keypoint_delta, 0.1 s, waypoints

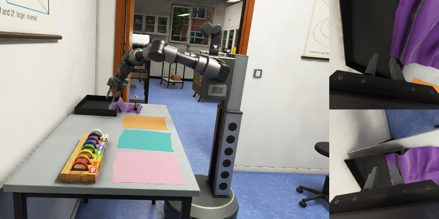R -327 376 1889, -37 93 -2, 93 37 4, 31. L -319 375 1668, -37 93 -2, 93 37 4, 31. Base. Camera 464, 2 25 97, 100 -9 0

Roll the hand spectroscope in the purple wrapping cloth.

R502465501501501499502501500 L503465500500501500500501500 B500500500
